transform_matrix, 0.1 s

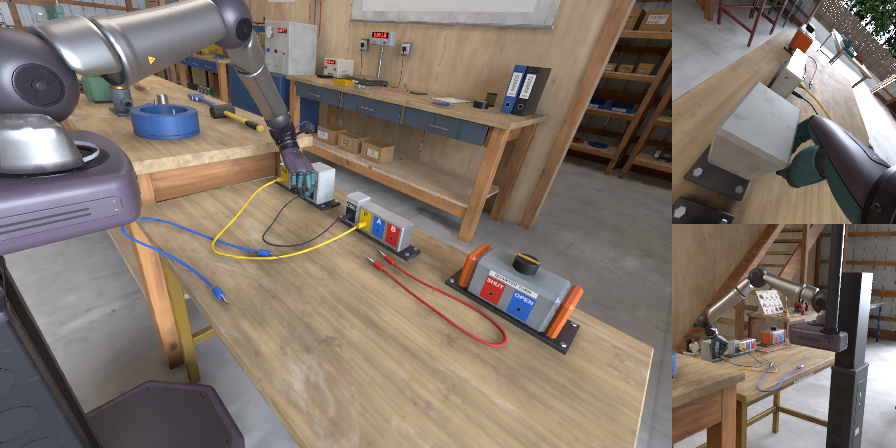R 624 125 48, 4 -1 -100, -5 -100 1, 5, tips 14 36 124, 24 57 125, 6 56 125, -10 42 56, -22 42 51. Base. Camera 53 -588 460, 62 61 -49, 73 -68 9
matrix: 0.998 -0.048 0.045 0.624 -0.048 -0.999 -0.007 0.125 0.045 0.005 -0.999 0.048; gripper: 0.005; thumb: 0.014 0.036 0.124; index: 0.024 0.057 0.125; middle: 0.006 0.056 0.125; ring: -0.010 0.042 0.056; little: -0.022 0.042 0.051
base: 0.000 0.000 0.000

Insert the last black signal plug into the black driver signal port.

matrix: 0.998 -0.047 0.045 0.624 -0.047 -0.999 -0.007 0.124 0.045 0.005 -0.999 0.047; gripper: 0.000; index: 0.023 0.057 0.125; middle: 0.006 0.055 0.125; ring: -0.011 0.042 0.056; little: -0.021 0.042 0.051
